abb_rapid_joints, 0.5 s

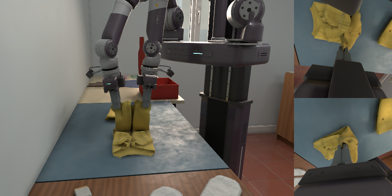R joints -13 28 68 54 0 42 -124, 402 -109 146, -20 -5 -98, -66 -73 17, 5. L joints -46 34 41 98 0 1 17, 300 -56 146, 7 -8 -99, -48 -87 3, 5. Torso joints 849. Base. Camera 832 660 403, -58 -77 -25, -80 60 1
T_ROB_R: MoveAbsJ [-13.5,28.0,67.7,54.2,-0.3,41.8,-123.6], vmax, fine, tool0;
T_ROB_R: g_MoveTo 4.9;
T_ROB_L: MoveAbsJ [-45.7,33.7,41.0,98.5,0.1,0.7,16.8], vmax, fine, tool0;
T_ROB_L: g_MoveTo 4.9;
Set_torso [849.1];
Set_base [0.0,0.0,0.0];

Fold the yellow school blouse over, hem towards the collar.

T_ROB_R: MoveAbsJ [-19.4,42.0,59.2,47.4,-2.0,42.2,-118.3], vmax, fine, tool0;
T_ROB_R: g_MoveTo 4.1;
T_ROB_L: MoveAbsJ [-35.7,40.2,40.3,100.0,-16.4,-9.7,23.3], vmax, fine, tool0;
T_ROB_L: g_MoveTo 0.0;
